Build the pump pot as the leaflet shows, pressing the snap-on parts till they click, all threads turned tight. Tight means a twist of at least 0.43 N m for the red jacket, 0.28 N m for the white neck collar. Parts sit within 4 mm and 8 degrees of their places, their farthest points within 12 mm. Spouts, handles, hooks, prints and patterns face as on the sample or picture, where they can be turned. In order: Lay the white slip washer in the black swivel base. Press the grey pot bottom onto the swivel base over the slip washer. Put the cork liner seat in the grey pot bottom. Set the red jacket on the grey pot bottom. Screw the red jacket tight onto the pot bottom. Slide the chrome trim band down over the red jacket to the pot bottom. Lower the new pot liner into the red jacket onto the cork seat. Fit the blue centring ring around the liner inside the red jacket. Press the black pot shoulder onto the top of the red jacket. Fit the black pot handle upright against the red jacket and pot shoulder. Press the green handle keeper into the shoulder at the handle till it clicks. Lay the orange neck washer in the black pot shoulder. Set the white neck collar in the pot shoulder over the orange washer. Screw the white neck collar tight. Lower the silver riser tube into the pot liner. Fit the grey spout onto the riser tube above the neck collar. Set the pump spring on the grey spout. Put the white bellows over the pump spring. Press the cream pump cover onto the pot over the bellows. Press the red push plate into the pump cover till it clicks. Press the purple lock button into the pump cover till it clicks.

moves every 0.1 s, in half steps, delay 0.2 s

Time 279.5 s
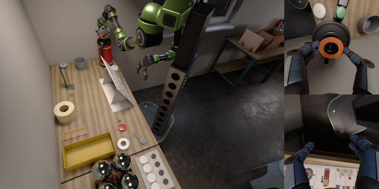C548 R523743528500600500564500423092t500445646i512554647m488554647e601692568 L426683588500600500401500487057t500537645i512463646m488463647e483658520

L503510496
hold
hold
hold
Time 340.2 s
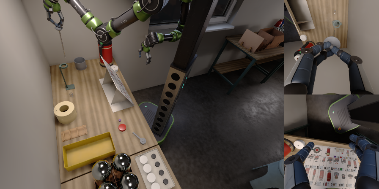C548 R522695528500600500564500423092t500445646i512554647m488554647e601644568 L372625505500600501402500481000t500508644i512490647m488500643e455619480

L579482621500514500500
L580484619500512500500
L582484619500512500500
L584484619500514500500
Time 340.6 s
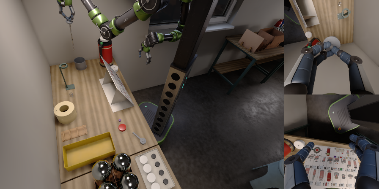C548 R522695528500600500564500423092t500445646i512554647m488554647e601644568 L385622525500600500401500488000t500508644i512490647m488500643e460619490

L584484617500514500500
L586484616500514498500
L588486614500514498500
L589486612500514500500
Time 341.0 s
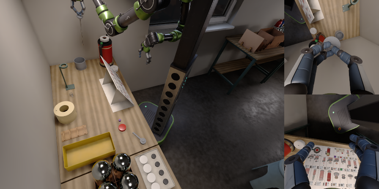C548 R522695528500600500564500423092t500445646i512554647m488554647e601644568 L398619545499600500400499496000t500508644i512490647m488500643e466617500

L591486612500514500500
L591490610500514500500
L591492608502516500500
L586500602502516500500
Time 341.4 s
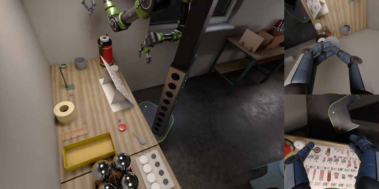C548 R523695528500600500564500423092t500445646i512554647m488554647e601644568 L412617564500600500400500504000t500508644i512490647m488500643e473614510

L580508590502514500500t500490496i500516492
L563516571502512500500
L548522553500510500500
L528518529
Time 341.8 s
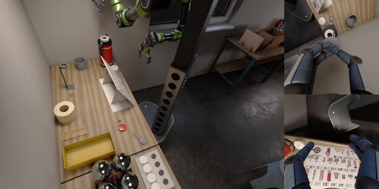C548 R523695528500600500564500423092t500445646i512554647m488554647e601644568 L426617582499600500401500512000t500508644i512490647m488500643e480611518

hold
L504502501
hold
hold
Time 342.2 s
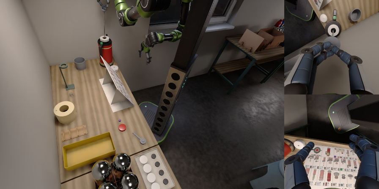C548 R523695528500600500564500423092t500445646i512554647m488554647e601644568 L432620589499600499401499517000t500508644i512490646m488500643e484610521

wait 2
L501498494
hold
L499500494
hold
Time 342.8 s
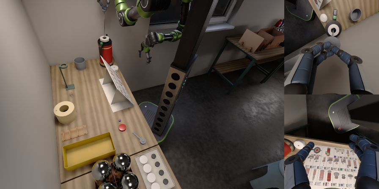C548 R523695528500600500564500423092t500445646i512554647m488554647e601644568 L432620589500600500401500517000t500508644i512490646m488500643e484610521

hold
hold
L488512500499500496500
L475530502497500491500
L473560502497500491500
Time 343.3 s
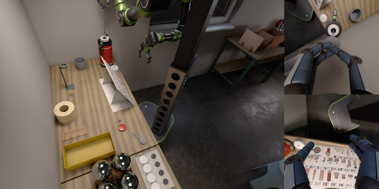C548 R523695528500600500564500423092t500445646i512554647m488554647e601644568 L432621588500600500401500517000t500508644i512490646m488500643e484610520

L484584499
L494602497
L501612496
L503616496
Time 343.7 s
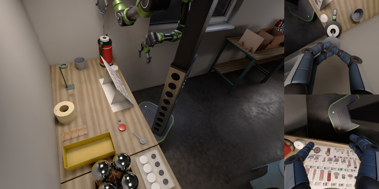C548 R523695528500600500564500423092t500445646i512554647m488554647e601644568 L428629589504600498401504517000t500508644i512490646m488500643e482610519

L503618496
L501618496
L500618498
L501616496
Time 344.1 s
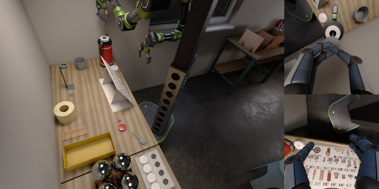C548 R523695528500600500564500423092t500445646i512554647m488554647e601644568 L428648589504600498402504517000t500508644i512490646m488500643e484616515

L501608496
L503592496
L503574496
L500546498
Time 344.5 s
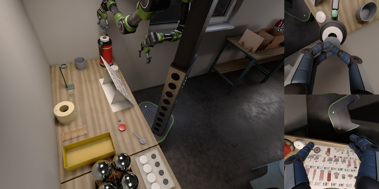C548 R523695528500600500564500423092t500445646i512554647m488554647e601644568 L428667589504600498402504517000t500508644i512490646m488500643e486620512

L500522498
hold
hold
hold
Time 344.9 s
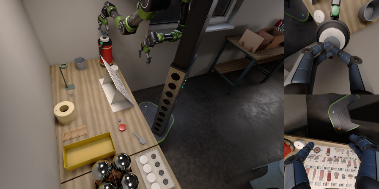C548 R523695528500600500564500423092t500445646i512554647m488554647e601644568 L428677589504600498402504517000t500508644i512490646m488500643e486621512

L503498496
L503502496
L502508498
L502512498
L502512498
L501512496
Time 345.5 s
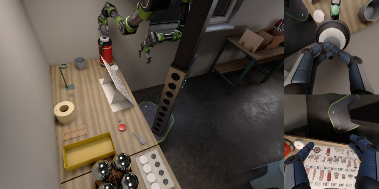C548 R523695528500600500564500423092t500445646i512554647m488554647e601644568 L428678589504600498402504517000t500508644i512490646m488500643e486621512

L501512496
L501514496
L500512498
L502508498
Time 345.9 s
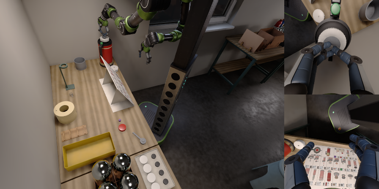C548 R523695528500600500564500423092t500445646i512554647m488554647e601644568 L428680589504600498402504517000t500508644i512490646m488500643e486621512

L502504498
hold
hold
hold
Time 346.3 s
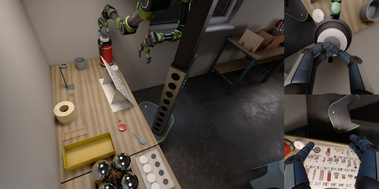C548 R523695528500600500564500423092t500445646i512554647m488554647e601644568 L428682589504600498402504517000t500508644i512490646m488500643e486621512

Lt500492497i500513494m500503499
Lt500497499i500505498m500501500
Lt500501500i500499500m500499500
Lt500502500i500498500m500498500
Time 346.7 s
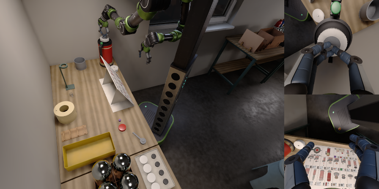C548 R523695528500600500564500423092t500445646i512554647m488554647e601644568 L428682589504600498402504517000t500509645i512490646m488500643e486621512

Lt500503500i500497500m500496500
L501494496t500504500i500496500m500495500
L501478496t500508500i500494500m500489502
L501460496t500506500i500496500m500488502
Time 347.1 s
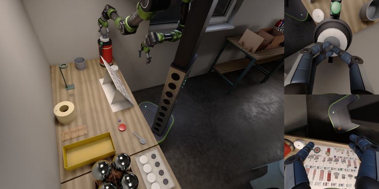C548 R523695528500600500564500423092t500445646i512554647m488554647e601644568 L428682589504600498402504517002t500511645i512488647m488498644e486621512

L501452496
L502452498m500493502
L502468498
L502482498
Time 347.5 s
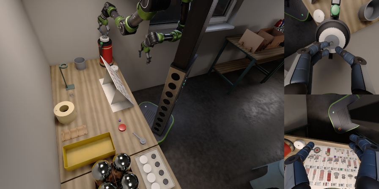C548 R523695528500600500564500423092t500445646i512554647m488554647e601644568 L428678589504600498402504517015t500518645i512483647m488487645e486621512

hold
hold
hold
B499499501
B493495506
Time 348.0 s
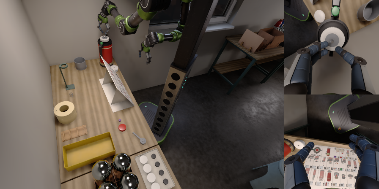C548 R523695528500600500564500423092t500445646i512554647m488554647e601644568 L428674589504600498402504517017t500518645i512483647m488484647e486621512

B482488517
B470479529
L513492496 B460471537
B455466542
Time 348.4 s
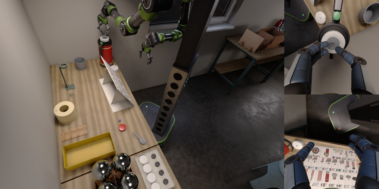C548 R524695527501600500566499425092t500445646i512554647m488554647e603644569 L429674587504600498401505515017t500518645i512483647m488484647e490621510

B453465544
B456467542
B463473535
B474480526
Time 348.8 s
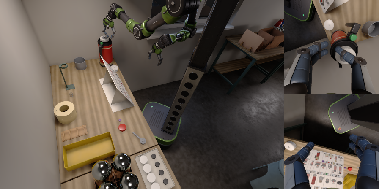C548 R548694525500600500576500435092t500445646i512554647m488554647e616644576 L445673570504600499400504501017t500518645i512483647m488484647e511621503

B486490515
hold
hold
hold
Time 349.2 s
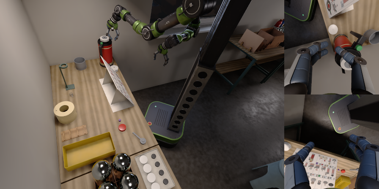C548 R558695525500600500580500440092t500445646i512554647m488554647e624644581 L452673564504600499400503494017t500518645i512483647m488483647e525621501

hold
hold
hold
hold
